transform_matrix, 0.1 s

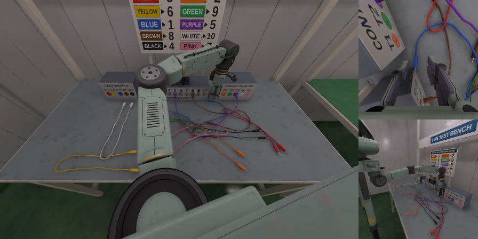R 685 -389 62, 0 0 -100, -79 62 0, 43. Base. Head -18 52. Camera 227 -23 528, 59 -19 -79, -31 -95 0
matrix: -0.615 -0.788 0.002 0.685 -0.788 0.615 0.005 -0.389 -0.005 0.002 -1.000 0.062; gripper: 0.043
base: 0.000 0.000 0.000
head: -0.315 0.906

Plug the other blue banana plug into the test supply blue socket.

matrix: -0.736 -0.677 -0.001 0.684 -0.677 0.736 -0.004 -0.387 0.003 -0.002 -1.000 0.049; gripper: 0.044
